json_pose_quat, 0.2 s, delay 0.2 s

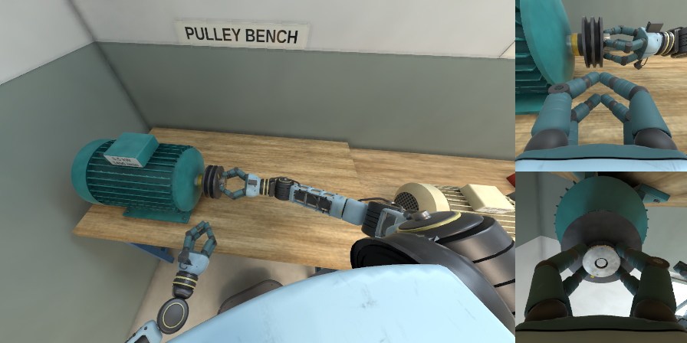R 503 -52 952, 48 87 0, -83 46 -31, 36, tips 19 -26 131, 19 26 131, -19 26 131, -19 -26 131. L 370 53 925, 85 -52 -10, -52 -85 -1, 0, tips 18 4 130, 19 -9 131, -19 -7 130, -19 6 130. Base. Head -22 52. Camera 122 -29 1485, 57 -23 -79, -38 -93 0
{"right": {"position": [0.503, -0.052, 0.952], "rotation": [0.659, -0.448, 0.545, 0.260], "gripper": 0.036, "thumb": [0.019, -0.026, 0.131], "index": [0.019, 0.026, 0.131], "middle": [-0.019, 0.026, 0.131], "ring": [-0.019, -0.026, 0.131]}, "left": {"position": [0.370, 0.053, 0.925], "rotation": [0.177, 0.713, -0.205, 0.647], "gripper": 0.000, "thumb": [0.018, 0.004, 0.130], "index": [0.019, -0.009, 0.131], "middle": [-0.019, -0.007, 0.130], "ring": [-0.019, 0.006, 0.130]}, "base": [0.000, 0.000, 0.000], "head": [-0.387, 0.907]}

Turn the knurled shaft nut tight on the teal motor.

{"right": {"position": [0.503, -0.051, 0.953], "rotation": [0.453, -0.131, 0.695, 0.543], "gripper": 0.021, "thumb": [0.018, -0.017, 0.129], "index": [0.019, 0.010, 0.126], "middle": [-0.019, 0.009, 0.126], "ring": [-0.019, -0.011, 0.127]}, "left": {"position": [0.369, 0.053, 0.925], "thumb": [0.018, 0.002, 0.130], "index": [0.019, -0.005, 0.129], "middle": [-0.019, -0.003, 0.129], "ring": [-0.019, 0.003, 0.129]}}
